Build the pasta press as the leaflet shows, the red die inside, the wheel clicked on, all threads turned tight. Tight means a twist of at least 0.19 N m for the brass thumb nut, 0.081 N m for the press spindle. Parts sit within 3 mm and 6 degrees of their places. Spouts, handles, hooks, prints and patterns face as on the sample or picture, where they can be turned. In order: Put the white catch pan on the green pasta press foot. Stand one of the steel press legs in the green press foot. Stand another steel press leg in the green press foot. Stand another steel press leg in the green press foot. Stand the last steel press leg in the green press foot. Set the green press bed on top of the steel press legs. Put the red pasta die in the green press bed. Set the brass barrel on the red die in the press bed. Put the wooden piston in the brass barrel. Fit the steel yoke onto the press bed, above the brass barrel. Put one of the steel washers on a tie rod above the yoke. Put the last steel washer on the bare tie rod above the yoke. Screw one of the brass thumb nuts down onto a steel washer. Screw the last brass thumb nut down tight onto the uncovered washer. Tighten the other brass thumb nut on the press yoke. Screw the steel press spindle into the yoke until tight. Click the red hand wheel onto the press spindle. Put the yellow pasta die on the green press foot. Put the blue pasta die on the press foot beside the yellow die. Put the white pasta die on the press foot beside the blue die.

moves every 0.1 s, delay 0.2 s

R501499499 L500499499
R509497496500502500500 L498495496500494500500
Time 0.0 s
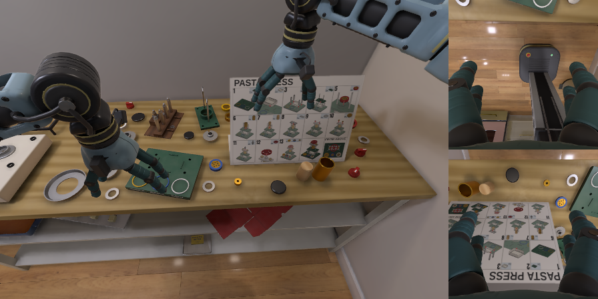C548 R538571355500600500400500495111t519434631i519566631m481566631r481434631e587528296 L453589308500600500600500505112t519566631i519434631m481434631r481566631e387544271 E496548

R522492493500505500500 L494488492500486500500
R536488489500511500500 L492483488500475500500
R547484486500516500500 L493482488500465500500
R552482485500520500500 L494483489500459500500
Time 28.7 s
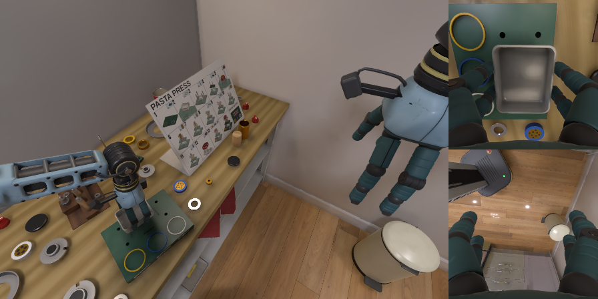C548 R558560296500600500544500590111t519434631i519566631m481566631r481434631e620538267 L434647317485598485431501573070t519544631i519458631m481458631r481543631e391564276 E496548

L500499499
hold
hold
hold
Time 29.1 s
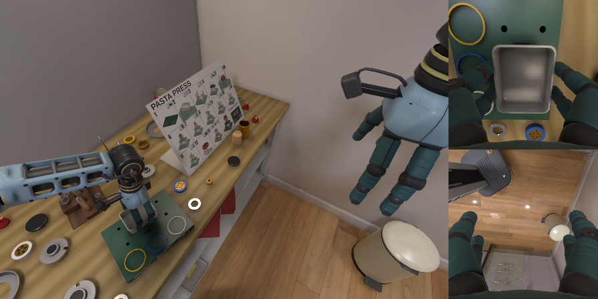C548 R558560296500600500544500590111t519434631i519566631m481566631r481434631e620538267 L435648318485598486431500572070t519544631i519458631m481458631r481543631e391565277 E496548

hold
L498499499
hold
hold
hold
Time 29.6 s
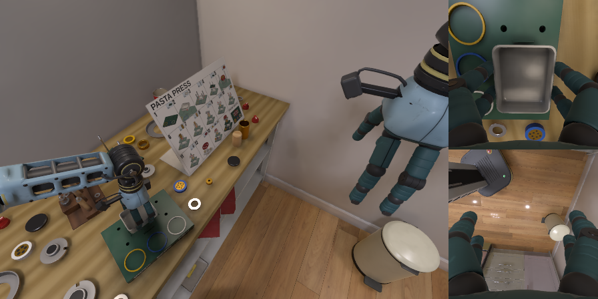C548 R558560296500600500544500590111t519434631i519566631m481566631r481434631e620538267 L435648317485598486431500572070t519544631i519458631m481458631r481543631e391565277 E496548

L500510497
L501519496
L501520496
L501514498
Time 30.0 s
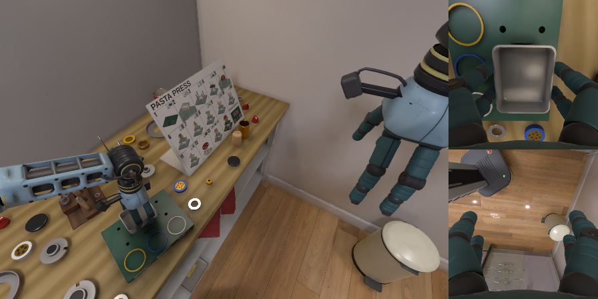C548 R558560296500600500544500590111t519434631i519566631m481566631r481434631e620538267 L435650317485598486431500572070t519544631i519458631m481458631r481543631e392566277 E496548

L500508499
L500506499
L500504499
hold
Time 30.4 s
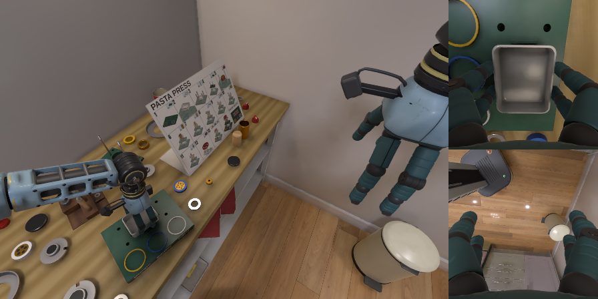C548 R558560296500600500544500590111t519434631i519566631m481566631r481434631e620538267 L435655317485598486431500572070t519544631i519458631m481458631r481543631e393568277 E496548

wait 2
Lt500497500i500506500m500506500r500493500
Lt500499500i500499500m500499500r500499500
Lt500502500i500498500m500498500r500502500
Lt500504500i500496500m500496500r500504500
Lt500508500i500493500m500493500r500507500
Lt500506500
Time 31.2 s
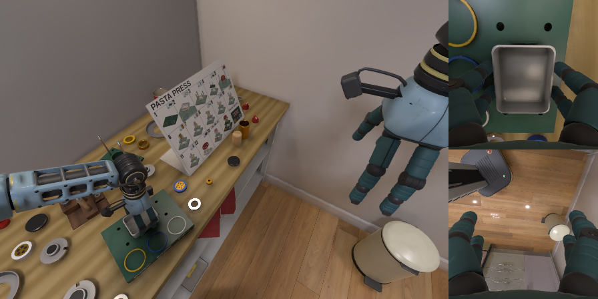C548 R558560296500600500544500590111t519434631i519566631m481566631r481434631e620538267 L435655317485598486431500572075t519546631i519455631m481455631r481546631e393568277 E496548

Lt500503500
hold
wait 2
L499484499
L495469500500501499500t500494500i500506500m500506500r500494500e492485495
